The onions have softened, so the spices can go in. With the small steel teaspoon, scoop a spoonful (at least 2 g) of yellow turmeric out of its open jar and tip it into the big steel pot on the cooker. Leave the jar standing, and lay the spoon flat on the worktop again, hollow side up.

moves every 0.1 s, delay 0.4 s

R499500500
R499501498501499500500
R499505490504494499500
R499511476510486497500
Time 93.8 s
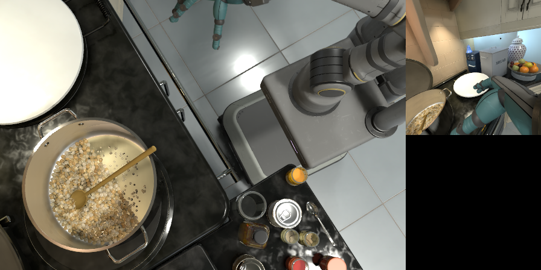C579 R496696337457562434419506559081t513490603i518589604m503590605e609696335

R501520458518475495500
R506528441526463495500
R515535427532452495500
R527540417537441497500
R540544414541431499500e476492522
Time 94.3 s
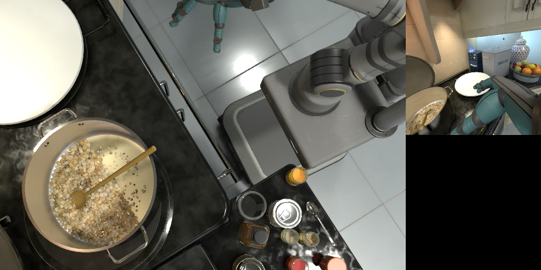C579 R497698334461565435416504554081t513490603i518589604m503590605e609696336

R553545417543423502500e472492521
R564544424542417505500e470492517
R571541435540413507500e469493510
R575536446537412508500e470494504
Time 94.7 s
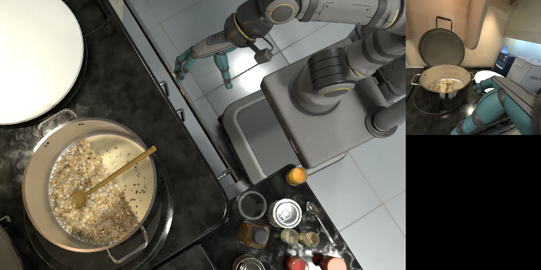C579 R502709312495587451400499507081t513490603i518589604m503590605e604694341

R574531458533414508500e472495500
R569525469529420508500e476495497
R562520479524427506500e480496495
R552516486520438505500e484497494
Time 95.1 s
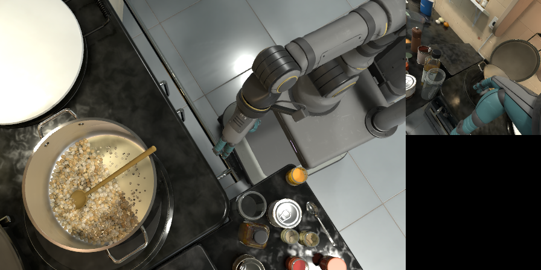C579 R522725287512599507435513425081t513490603i518589604m503590605e595692347

R541512491515450504500e488498494
R528508495511464503500
R516504498506479501500
R507501499503491500500
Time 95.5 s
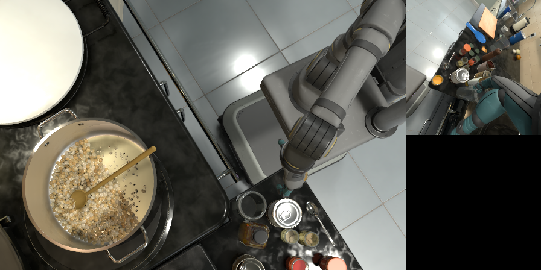C579 R545734276477589540517544412081t513490603i518589604m503590605e587690347

hold
hold
hold
hold
